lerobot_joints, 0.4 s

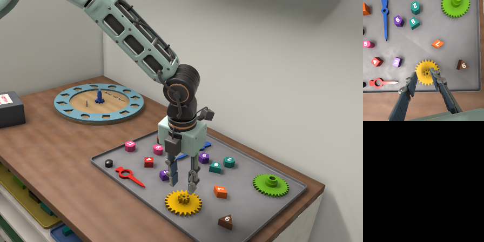R joints 20 47 -26 92 39 44 -72, 506 -326 69, 17 3 -98, 11 -99 -1, 41. Torso joints 320. Base. Camera -129 -754 639, 72 51 -46, 61 -79 8
{"j1.pos": 19.7, "j2.pos": 46.8, "j3.pos": -26.1, "j4.pos": 92.0, "j5.pos": 39.0, "j6.pos": 43.8, "j7.pos": -71.8, "grip.pos": 30, "t1.pos": 319.9, "forward.pos": 0.0, "left.pos": 0.0, "turn_left.pos": 0.0}

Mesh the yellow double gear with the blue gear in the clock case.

{"j1.pos": 21.0, "j2.pos": 47.6, "j3.pos": -25.8, "j4.pos": 91.3, "j5.pos": 39.1, "j6.pos": 43.4, "j7.pos": -72.7, "grip.pos": 30, "t1.pos": 320.0, "forward.pos": -0.1, "left.pos": 0.2, "turn_left.pos": 0.0}
